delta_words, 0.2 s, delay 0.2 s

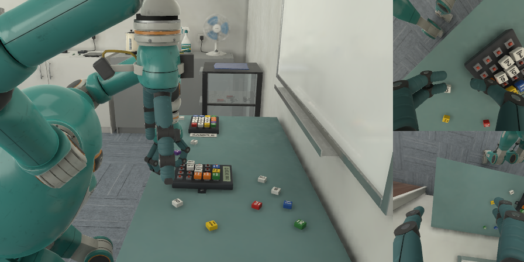R -50 195 455, 0 100 0, -19 0 98, 126, tips 0 -75 146, 12 74 147, -12 74 147. L -75 443 878, 1 100 0, 73 0 68, 38, tips 0 28 129, 12 -27 131, -12 -27 130. Base. Camera 512, 0 35 94, 100 0 0

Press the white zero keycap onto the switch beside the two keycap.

R right 0t500500500i500500500m500500500 L right 23 down 14 near 59 tipaway 1 cw 39 open 1t500500500i500500500m500500500
